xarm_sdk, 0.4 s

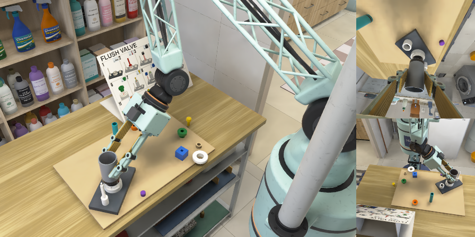R 499 365 137, 5 71 -71, -100 8 0, 56. Camera -122 676 946, 53 -52 -67, -68 -74 3
arm.set_servo_cartesian([498.9, 364.9, 136.8, 179.8, 45.2, -94.7])
arm.set_gripper_position(269)

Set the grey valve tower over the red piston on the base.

arm.set_servo_cartesian([498.4, 363.6, 113.5, 179.9, 44.7, -94.8])
arm.set_gripper_position(228)
